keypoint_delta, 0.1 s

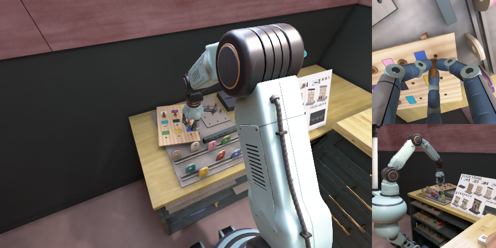R 33 600 512, 1 100 1, -57 1 -82, 7, tips 0 -12 146, 10 6 147, -10 5 147. Base. Camera 697, 0 75 66, 100 0 0

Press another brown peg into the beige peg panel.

R500511498494500492502500504t500504498i495496497m505497496 B500500500
